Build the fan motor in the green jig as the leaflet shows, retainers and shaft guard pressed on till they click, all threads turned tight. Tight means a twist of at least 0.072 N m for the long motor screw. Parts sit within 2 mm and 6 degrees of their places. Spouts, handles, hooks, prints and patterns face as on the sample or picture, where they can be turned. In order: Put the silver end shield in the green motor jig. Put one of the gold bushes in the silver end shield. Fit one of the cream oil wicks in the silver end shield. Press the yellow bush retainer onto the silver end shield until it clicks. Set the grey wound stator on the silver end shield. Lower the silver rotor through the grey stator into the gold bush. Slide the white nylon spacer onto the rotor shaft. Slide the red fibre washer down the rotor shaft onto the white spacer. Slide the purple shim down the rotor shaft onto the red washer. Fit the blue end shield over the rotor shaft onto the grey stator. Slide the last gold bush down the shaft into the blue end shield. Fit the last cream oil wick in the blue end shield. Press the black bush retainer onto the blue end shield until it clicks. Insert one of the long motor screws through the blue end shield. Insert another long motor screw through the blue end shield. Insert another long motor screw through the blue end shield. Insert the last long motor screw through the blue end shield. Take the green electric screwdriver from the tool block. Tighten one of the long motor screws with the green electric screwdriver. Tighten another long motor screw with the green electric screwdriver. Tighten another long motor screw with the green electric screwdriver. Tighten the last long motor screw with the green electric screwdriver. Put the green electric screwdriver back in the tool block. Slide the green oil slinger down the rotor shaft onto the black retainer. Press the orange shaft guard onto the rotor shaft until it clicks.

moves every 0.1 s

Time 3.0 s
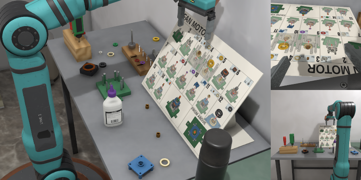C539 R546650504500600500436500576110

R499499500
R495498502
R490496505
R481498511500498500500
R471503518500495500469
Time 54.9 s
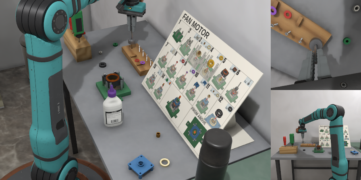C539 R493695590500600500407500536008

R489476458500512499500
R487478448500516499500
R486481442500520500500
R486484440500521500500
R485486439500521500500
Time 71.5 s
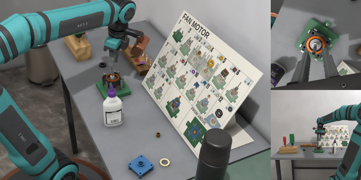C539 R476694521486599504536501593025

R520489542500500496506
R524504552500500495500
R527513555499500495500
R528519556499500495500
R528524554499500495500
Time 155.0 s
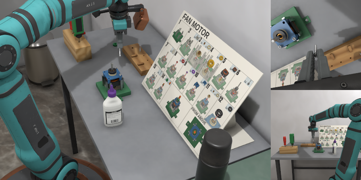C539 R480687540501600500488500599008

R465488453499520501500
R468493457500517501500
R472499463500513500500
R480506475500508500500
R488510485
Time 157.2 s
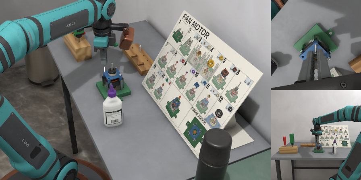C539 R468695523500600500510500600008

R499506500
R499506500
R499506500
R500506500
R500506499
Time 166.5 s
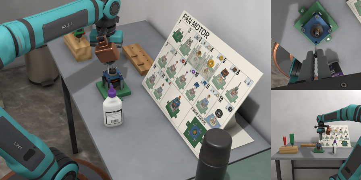C539 R472688513500600500599500490008

R500502500
R500504500
R500505500
R500506500
R500506500
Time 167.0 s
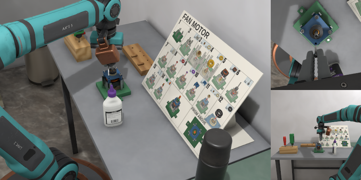C539 R472691513500600500599500490008

R500506500
R500506500
R499506500
R499506499
R499506499
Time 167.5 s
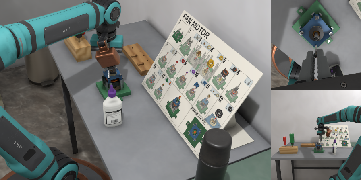C539 R472694513500600500599500490008

R500507499
R500507500
R499506500
R499506500
R499506500
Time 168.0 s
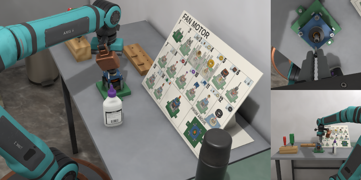C539 R472696513500600500599500490008

R499506500
R499506500
R500506499
R500506499
R500506499
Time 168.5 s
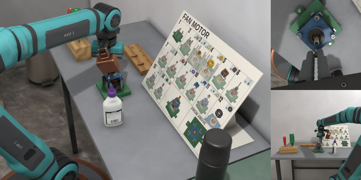C539 R472700513500600500599500490008

R499506500
R499506500
R499507500
R500507499
R500507499
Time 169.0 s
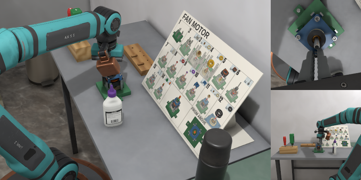C539 R472703513500600500599500490008

R500506499
hold
R499501500
hold
hold
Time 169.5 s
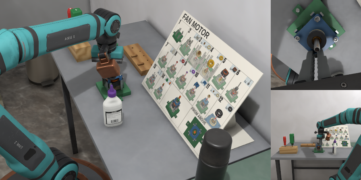C539 R472705513500600500599500490008

R500499500500500500510
hold
hold
hold
R499499499
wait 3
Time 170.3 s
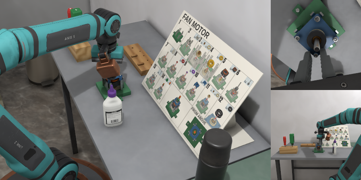C539 R472705513500600500599500490018

R499492500
R499483500
R498470503500498500500
R496461507500496501540
R491454517500493500540
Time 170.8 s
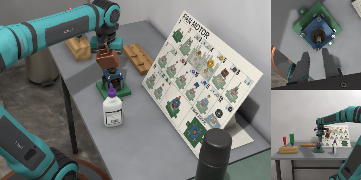C539 R472694515500600500600500492037

R485452527500491500535
R480455536500489500500
R477459543500489501500
R474465547500488501500
R472469550500488500500
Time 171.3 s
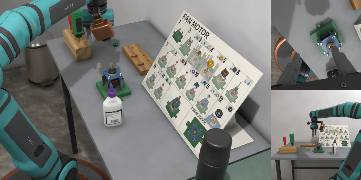C539 R463676532500600500600500509061

R471473552500488500500
R471476554500488501500
R470480554501488501500
R470482555501488501500
R469484555501488500500
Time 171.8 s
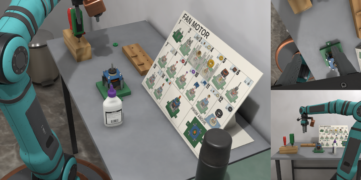C539 R450666556500600500596500527061

R469487556500489500500
R469490556500489501500
R470493555500489501500
R473497550501491501500
R476502542501493500500
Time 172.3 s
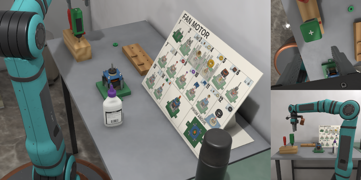C539 R439662578500600499591500541061

R483507528
R491511515
R496508506
R499504501
hold
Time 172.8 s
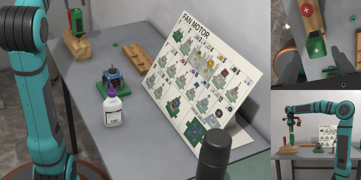C539 R434666586501600500590500544061

hold
hold
hold
hold
R500498498
R501498497
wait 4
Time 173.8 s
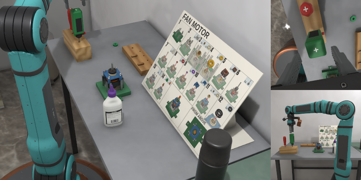C539 R435666586500600500590500544061

R500507500500498500500
R500516502500496500500
R500529502
R500537501
R499540498
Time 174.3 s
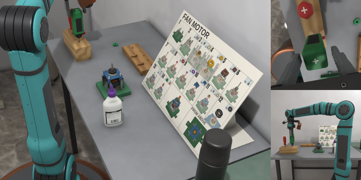C539 R435677587500600500588500547061

R500536498
R500527498
R500518499
R500509499
R500503499
